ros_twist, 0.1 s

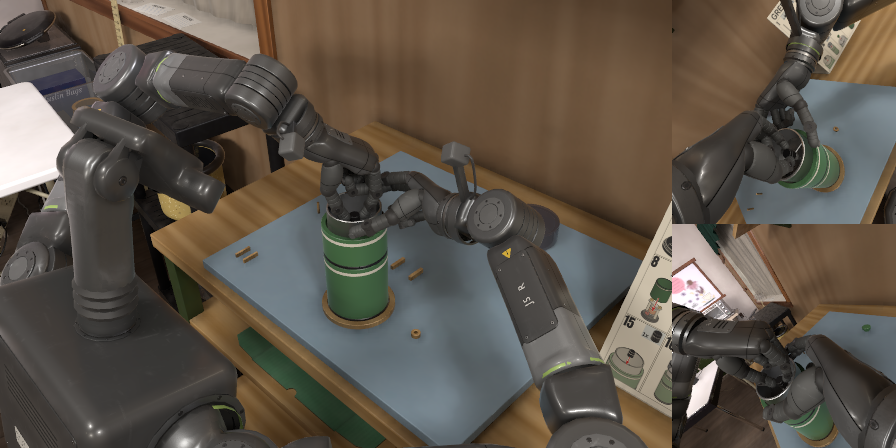R 447 -9 197, -58 72 -38, 78 62 -1, 84, tips 15 -3 124, 24 97 125, 6 97 125, -10 40 66, -21 39 60. L 438 2 192, 0 0 -100, -87 50 0, 3, tips 16 -34 123, 16 -61 124, 6 -44 70, -10 -41 61, -21 -40 56. Base. Camera -84 -587 745, 52 62 -59, 74 -67 -6

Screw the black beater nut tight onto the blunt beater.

right_twist: {linear: {x: 0.000, y: 0.000, z: 0.000}, angular: {x: 0.00, y: 0.00, z: 0.00}}
right_gripper: {position: 0.085}
right_thumb: {thumb_x: 0.000, thumb_y: 0.000, thumb_z: 0.000}
right_index: {index_x: 0.000, index_y: 0.000, index_z: 0.000}
right_middle: {middle_x: 0.000, middle_y: 0.000, middle_z: 0.000}
right_ring: {ring_x: 0.000, ring_y: 0.000, ring_z: 0.000}
right_little: {little_x: 0.000, little_y: 0.000, little_z: 0.000}
left_twist: {linear: {x: 0.000, y: 0.000, z: 0.000}, angular: {x: 0.00, y: 0.00, z: 0.00}}
left_gripper: {position: 0.003}
left_thumb: {thumb_x: 0.000, thumb_y: 0.000, thumb_z: 0.000}
left_index: {index_x: 0.000, index_y: 0.000, index_z: 0.000}
left_middle: {middle_x: 0.001, middle_y: -0.001, middle_z: -0.018}
left_ring: {ring_x: 0.000, ring_y: -0.005, ring_z: -0.013}
left_little: {little_x: 0.000, little_y: 0.000, little_z: 0.000}
cmd_vel: {linear: {x: 0.000, y: 0.000}, angular: {z: 0.00}}
